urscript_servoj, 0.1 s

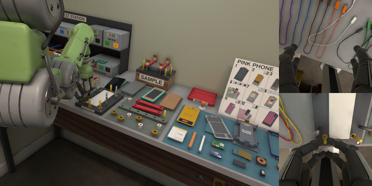R joints -35 -11 75 40 132 131 -110, 443 54 54, 0 0 -100, 12 -99 0, 5, tips 18 -11 146, 18 10 147, -18 6 146, -18 -6 146. L joints 34 10 77 22 127 139 -148, 496 480 145, 0 0 -100, 50 -87 0, 126, tips 18 74 147, 18 -74 147, -18 -74 147, -18 74 147. Torso joints 730. Base. Camera -100 -525 498, 77 43 -46, 54 -84 11
servoj([-0.6078, -0.1899, 1.3029, 0.7040, 2.3053, 2.2887, -1.9159]) # right
rq_move(245) # right
set_thumb([0.018, -0.011, 0.146]) # right
set_index([0.018, 0.010, 0.147]) # right
set_middle([-0.018, 0.006, 0.146]) # right
set_ring([-0.018, -0.006, 0.146]) # right
servoj([0.5959, 0.1788, 1.3360, 0.3806, 2.2088, 2.4312, -2.5796]) # left
rq_move(0) # left
set_thumb([0.018, 0.074, 0.147]) # left
set_index([0.018, -0.074, 0.147]) # left
set_middle([-0.018, -0.074, 0.147]) # left
set_ring([-0.018, 0.074, 0.147]) # left
set_torso([0.730])
set_base([0.000, 0.000, 0.0000])

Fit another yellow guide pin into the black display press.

servoj([-0.6090, -0.1870, 1.3052, 0.7007, 2.3024, 2.2933, -1.9175]) # right
rq_move(241) # right
set_thumb([0.018, -0.013, 0.146]) # right
set_index([0.018, 0.010, 0.146]) # right
set_middle([-0.018, 0.008, 0.146]) # right
set_ring([-0.018, -0.008, 0.146]) # right
